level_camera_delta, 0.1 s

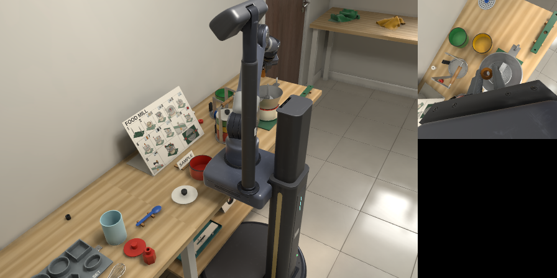R 247 891 1843, -10 87 49, 98 0 21, 23. Base. Camera 1182, -3 59 81, 100 5 0

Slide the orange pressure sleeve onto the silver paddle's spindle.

R522506496500504500477
